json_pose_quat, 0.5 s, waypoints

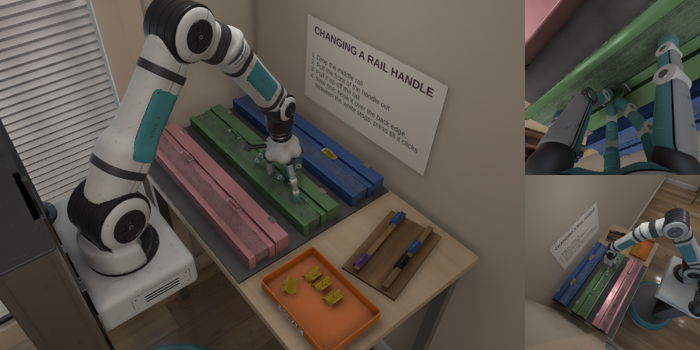R 568 124 19, 9 0 -100, 100 1 9, 5, tips 0 -12 148, 96 -31 143, 8 7 147, -6 7 148, -90 -29 145. Base. Camera -37 -654 942, 41 60 -68, 81 -58 -3
{"arm": {"position": [0.568, 0.124, 0.019], "rotation": [0.031, 0.704, 0.709, 0.033], "gripper": 0.005, "thumb": [0.000, -0.012, 0.148], "index": [0.096, -0.031, 0.143], "middle": [0.008, 0.007, 0.147], "ring": [-0.006, 0.007, 0.148], "little": [-0.090, -0.029, 0.145]}, "base": [0.000, 0.000, 0.000]}

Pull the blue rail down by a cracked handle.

{"arm": {"position": [0.567, 0.124, 0.019], "rotation": [0.028, 0.703, 0.710, 0.032], "gripper": 0.014, "thumb": [0.000, -0.015, 0.147], "index": [0.110, -0.035, 0.132], "middle": [0.009, 0.012, 0.146], "ring": [-0.009, 0.012, 0.147], "little": [-0.110, -0.036, 0.131]}, "base": [-0.001, 0.000, 0.000]}
